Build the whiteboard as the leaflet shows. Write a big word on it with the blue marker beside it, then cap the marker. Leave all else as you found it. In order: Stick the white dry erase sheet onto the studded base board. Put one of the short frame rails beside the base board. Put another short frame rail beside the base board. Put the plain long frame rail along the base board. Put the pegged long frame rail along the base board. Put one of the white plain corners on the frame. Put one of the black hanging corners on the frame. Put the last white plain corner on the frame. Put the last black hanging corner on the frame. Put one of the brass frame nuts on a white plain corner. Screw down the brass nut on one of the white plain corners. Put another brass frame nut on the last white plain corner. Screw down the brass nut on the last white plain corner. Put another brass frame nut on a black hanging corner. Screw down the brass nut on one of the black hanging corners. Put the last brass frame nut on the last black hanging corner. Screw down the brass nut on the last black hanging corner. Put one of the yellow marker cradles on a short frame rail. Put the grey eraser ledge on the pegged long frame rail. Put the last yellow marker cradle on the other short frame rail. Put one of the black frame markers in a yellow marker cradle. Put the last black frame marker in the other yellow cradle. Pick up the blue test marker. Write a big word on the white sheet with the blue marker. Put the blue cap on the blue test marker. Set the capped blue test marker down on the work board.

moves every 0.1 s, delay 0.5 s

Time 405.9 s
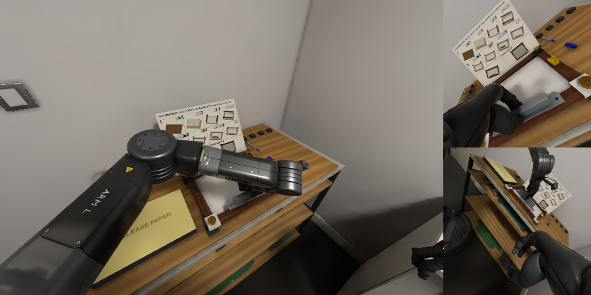C535 R612603271500600502425498566030t515524624i523569626m506569625r490540566l478539559e625551180 L523611334499600504552504415000t515463624i525449625m507447625r489457556l478458551e459550312 E508530

L499501500
hold
hold
hold
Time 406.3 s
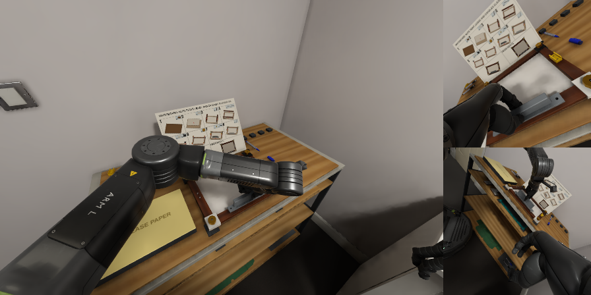C535 R612603270500600502425498566030t515524624i523569626m506569625r490540566l478539559e625551180 L523613334499600503556503417000t515463624i525449625m507447625r489457556l478458551e460553312 E508530

hold
L499500500
L499502499501501501500
L499503499
L499503499
L499503500
L499502500
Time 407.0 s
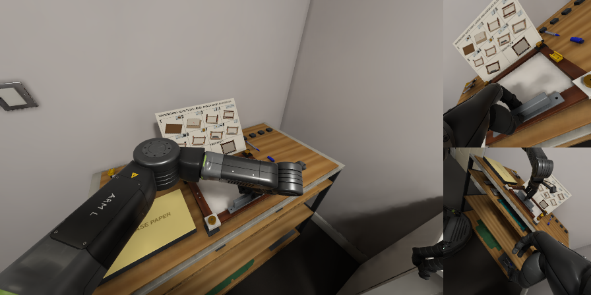C535 R612603270500600502425498566030t515524624i523569626m506569625r490540566l478539559e625551180 L523614334499600503557503418000t515463624i524449625m507447625r489457556l478458551e460555312 E508530

L499501500
hold
hold
hold
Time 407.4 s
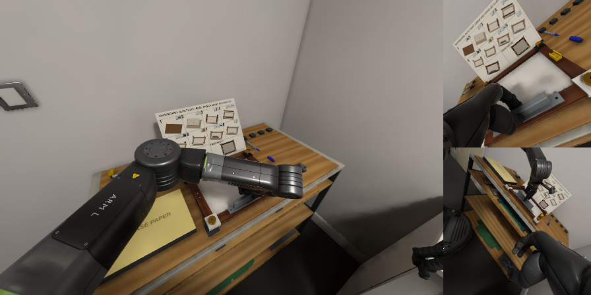C535 R612603270500600502425498566030t515524624i523569626m506569625r490540566l478539559e625551180 L523615334498600503556504417000t515463624i524449625m507447625r489457556l478458551e460555312 E508530

L499500500
L499502500
L499504500
L499506500e499510500
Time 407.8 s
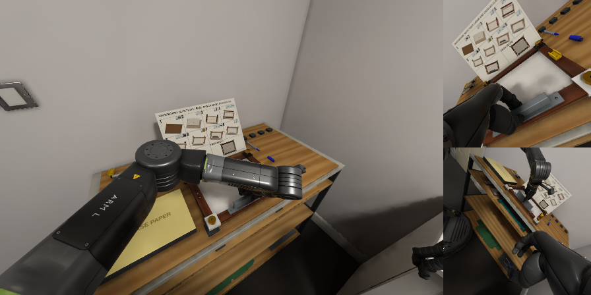C535 R612603270500600502425498566030t515524624i523569626m506569625r490540566l478539559e625551180 L523616334498600504556504417000t515463624i524449625m507447625r489457556l478458551e460556312 E508530

L499509500e500515499
L499512500e500516499
L499514500t506461478i494520490m498518489
L499516500
L499517500
L498517500
hold
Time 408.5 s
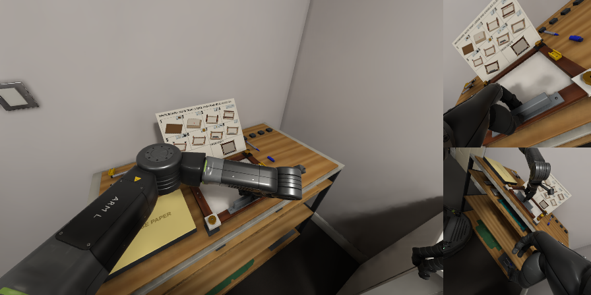C535 R612603271500600502425498566030t515524624i523569626m506569625r490540566l478539559e625551181 L523617334498600504556505417000t515463624i524449625m507447624r489457556l478458551e460560312 E508530

hold
L498516500
L498514500
L498510500499500500500
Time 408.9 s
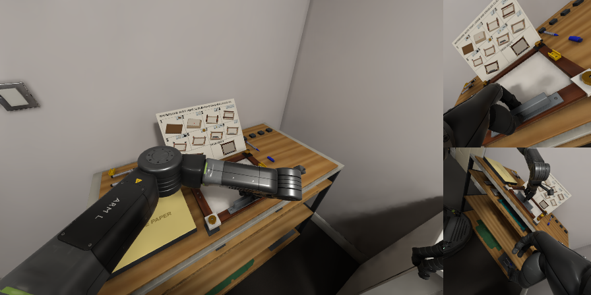C535 R612603271500600502425498566030t515524624i523569626m506569625r490540566l478539559e625551181 L524617335498600505556505417000t514462623i523449625m506447624r489457556l478458551e460560313 E508530

L498506500
L498502500500500500500
L498499500
L499497500
L499496500
hold
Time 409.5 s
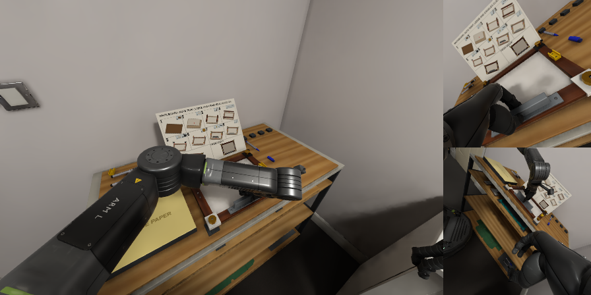C535 R612603271500600502425498566030t515524624i523569626m506569625r490540566l478539559e625551181 L523617334499600505556505417000t514462623i523449625m506447624r489457556l478458551e460560312 E508530

hold
R499494499 L499498500
R499489499 L499499500t504470486i496516492m499514492
R499487500 Lt501489497i499506498m500505498
R499488500 L499498500t500501500i499499500m501500500
